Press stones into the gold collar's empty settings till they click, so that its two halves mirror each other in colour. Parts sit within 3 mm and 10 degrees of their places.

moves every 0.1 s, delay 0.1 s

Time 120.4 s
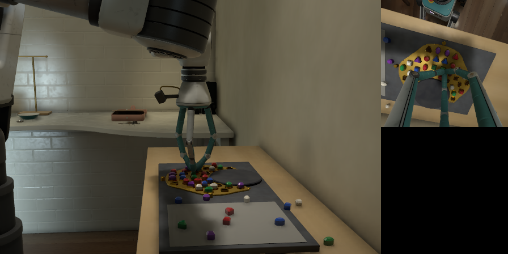C510 R505566486500600500519500598000t500495699i505504700m494504700e496487395

R498516499t500506498i490493496m510494496e498505499
Rm509494496
Ri491493496
R499513501
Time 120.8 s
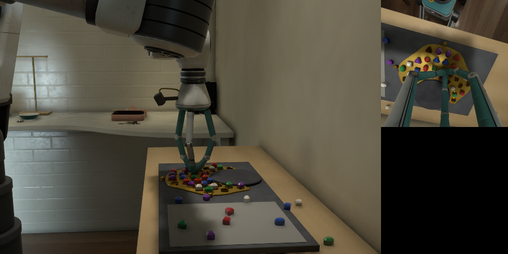C510 R504567485501600500519500598000t500498697i504505700m495504700e496487395

hold
hold
R499501501
R499489500
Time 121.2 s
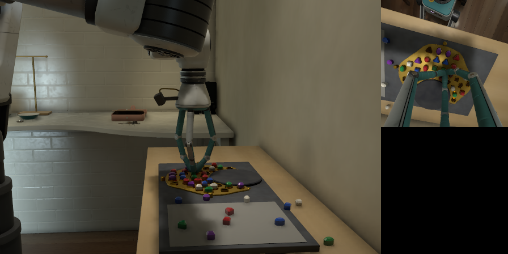C510 R504566485501600500519500598000t500497697i504505700m495504700e496487395

R503484493500497501500t500499501i496496497m504496498
R509481483500494500500t500492501i505502499m495502499
R518483469500488500500t500487501i511506500m490506500
R526488457500484500500t500488500i511506500m490506500
